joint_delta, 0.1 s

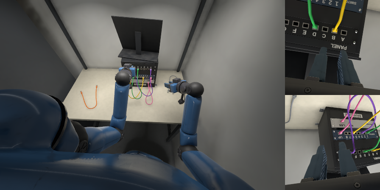R joints -14 19 119 22 -90 -19, 591 2 233, 58 54 -61, -68 73 0, 26. L joints 3 13 131 -12 -81 8, 608 285 285, 87 24 -43, -27 96 0, 24. Torso joints 665. Base. Camera 100 23 742, 56 19 -81, 32 -95 0

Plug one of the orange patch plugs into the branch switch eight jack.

R500500501500499500500 L499525513504438493500 B500500500
